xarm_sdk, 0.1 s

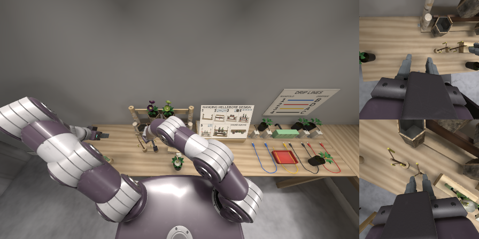R 446 212 1040, 35 19 -92, 61 -79 6, 20. L 409 485 1152, 49 -11 -87, -23 -97 0, 40. Base. Head 0 52. Camera 18 4 1808, 62 0 -79, 0 -100 0
right.set_servo_cartesian([446.1, 212.2, 1040.0, 176.1, -23.3, 39.0])
right.set_gripper_position(181)
left.set_servo_cartesian([408.6, 484.8, 1152.2, -180.0, -30.0, -13.1])
left.set_gripper_position(361)
base.move(0.0, 0.0, 0.0)
head.move(0.1, 51.7)

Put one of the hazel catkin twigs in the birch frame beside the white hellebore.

right.set_servo_cartesian([447.6, 213.3, 1035.4, 176.1, -23.3, 38.9])
left.set_servo_cartesian([408.7, 485.0, 1152.1, -180.0, -30.0, -13.1])
base.move(0.0, 0.1, 0.0)
